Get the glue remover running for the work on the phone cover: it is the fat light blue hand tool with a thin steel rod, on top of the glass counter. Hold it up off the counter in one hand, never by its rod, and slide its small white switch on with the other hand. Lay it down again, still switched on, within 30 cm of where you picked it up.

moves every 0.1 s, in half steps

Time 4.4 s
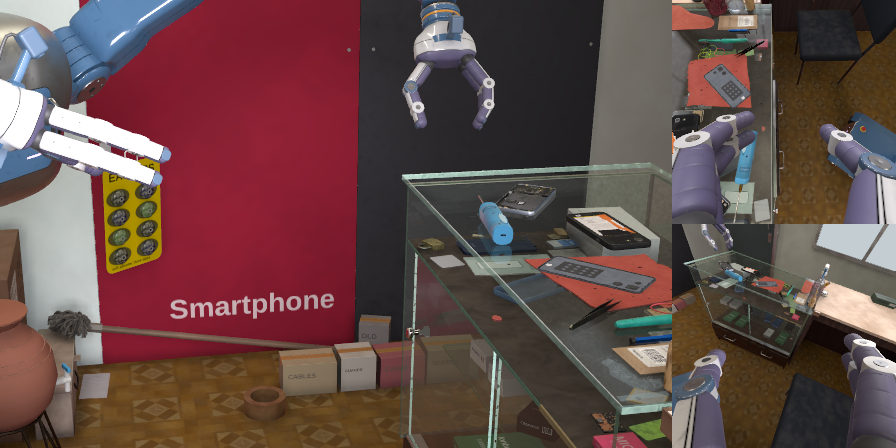C519 R450572493579549538554476419126t500425646i512574647m488574647e331527515 L546595640510582444401503487070t500547646i512460647m488460647e457534688

L541554523534498485500t500491500
L541554523534498485500i500508499m500508499
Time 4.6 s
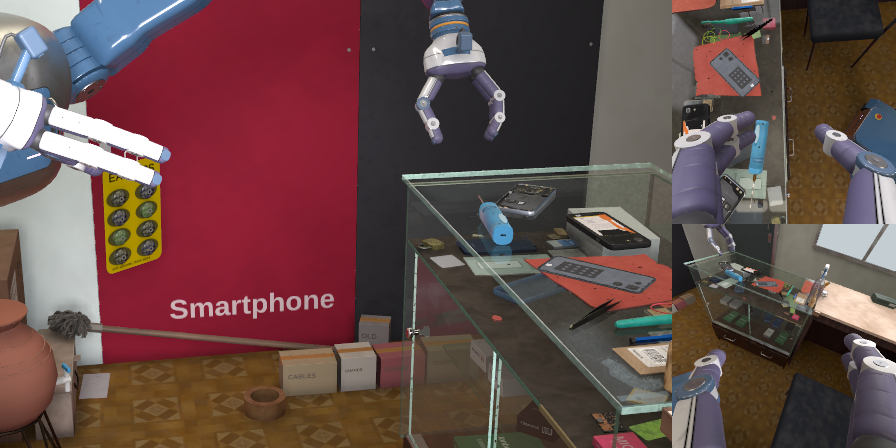C519 R449572493579549538554476419126t500425646i512574647m488574647e331527515 L552601642514588454401509488064t500542646i512461647m488461647e459537684

L541554523534498485500i500501500m500501500
L535552523534498485500t500490498i500507499m500507499
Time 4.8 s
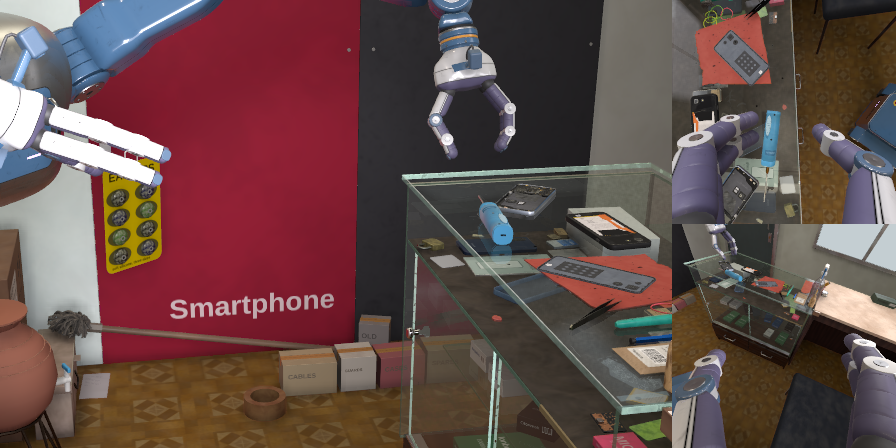C519 R450572493579549538554476419126t500425646i512574647m488574647e331527515 L557606645518592465402515489059t500540646i512464646m488464646e462540680

L531548521530498485500t500500499i500497500m500497500
L523536517524498487500t500502500
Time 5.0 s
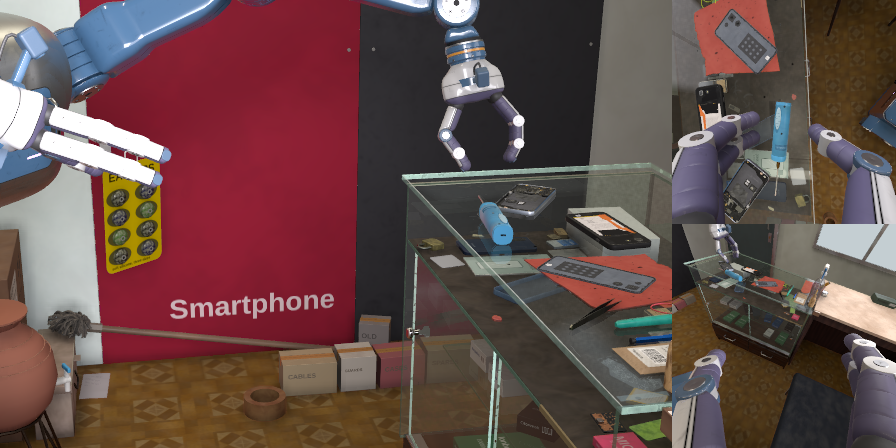C519 R450572493578549538554476419126t500425646i512574647m488574647e331527515 L561611646523594474403521491055t500537645i512465646m488465646e464543677

L512526516518498491500
L500516512512498494500
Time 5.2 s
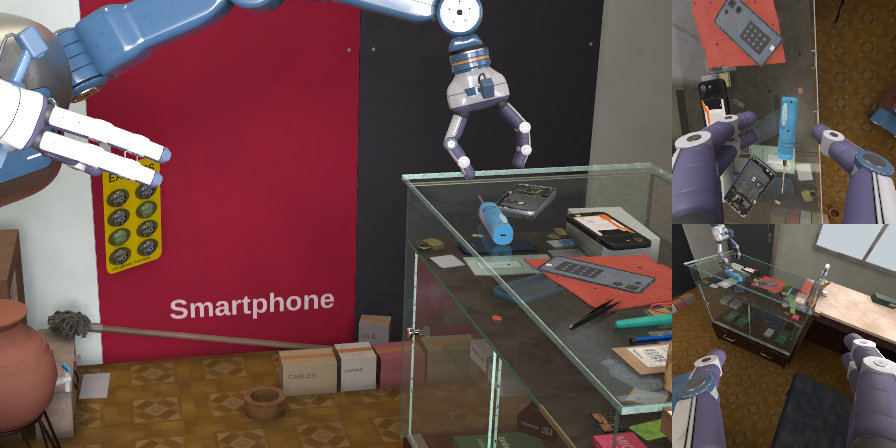C519 R450572493578549538554476419126t500425646i512574647m488574647e331527515 L563614647525595479403524492061t500540645i512462646m488462646e465546674

hold
L488498506
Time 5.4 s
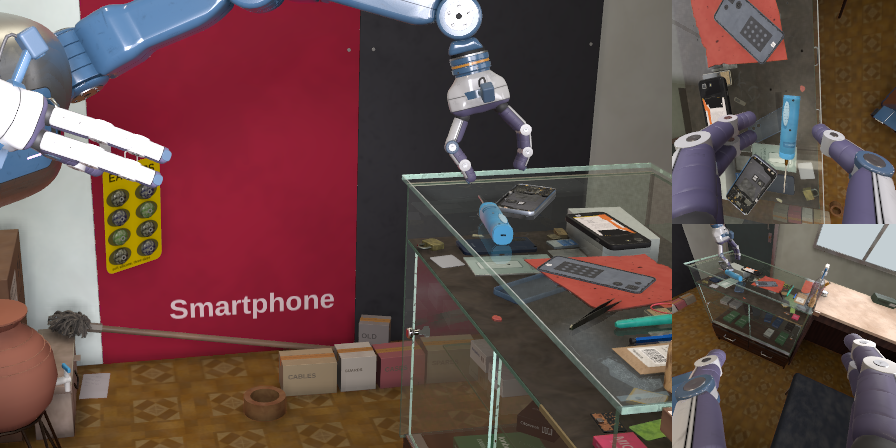C519 R450572493578549538554476420126t500425646i512574647m488574647e331527515 L563614647526595481403525492061t500540645i512462646m488462646e465545674

hold
hold
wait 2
